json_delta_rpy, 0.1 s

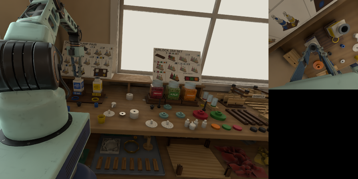R 674 155 1040, 0 0 -100, -29 -96 1, 30. Base. Camera -255 -218 1289, 94 -4 -35, -2 -100 8

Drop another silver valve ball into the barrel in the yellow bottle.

{"arm": {"position": {"x": -0.1, "y": 1.0, "z": 8.0}, "rotation": {"roll": 0.0, "pitch": 0.0, "yaw": 2.0}}}
